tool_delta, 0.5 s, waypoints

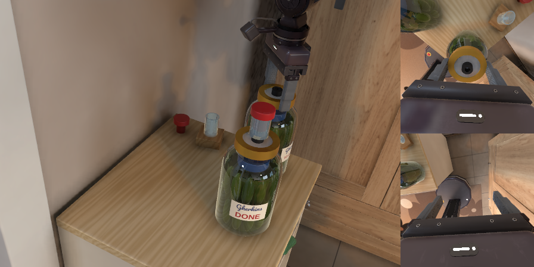R 373 272 995, 0 100 2, 52 -1 85, 110. L 194 417 756, 0 100 0, -23 0 97, 77. Base. Camera 609, 5 57 82, 100 -8 0

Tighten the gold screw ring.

R502501503500500500500 L502501501500500514490 B500500500
